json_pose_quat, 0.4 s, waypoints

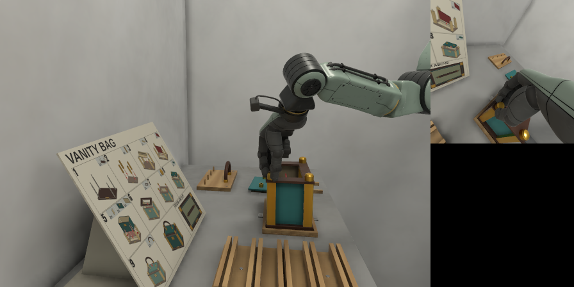R 626 200 155, 2 1 -100, 31 -95 0, 12, tips 18 39 148, 30 70 150, 8 71 149, -13 52 67. Base. Camera 616 1001 373, 18 -97 -18, -98 -18 -1
{"arm": {"position": [0.626, 0.200, 0.155], "rotation": [0.002, -0.987, -0.158, -0.008], "gripper": 0.012, "thumb": [0.018, 0.039, 0.148], "index": [0.030, 0.070, 0.150], "middle": [0.008, 0.071, 0.149], "ring": [-0.013, 0.052, 0.067]}, "base": [0.000, 0.000, 0.000]}

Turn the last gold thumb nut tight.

{"arm": {"position": [0.626, 0.199, 0.156], "rotation": [0.000, -0.996, -0.086, 0.001], "gripper": 0.000, "thumb": [0.021, 0.054, 0.144], "index": [0.029, 0.063, 0.148], "middle": [0.008, 0.066, 0.147]}, "base": [0.000, 0.000, -0.001]}
